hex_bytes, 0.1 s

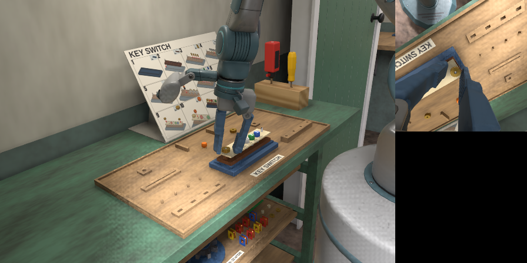R 34 372 751, -17 99 0, -99 -17 -2, 29. Camera 442, -2 40 92, 100 6 0

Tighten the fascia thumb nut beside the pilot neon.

81E7FD8077FA88C574AD0
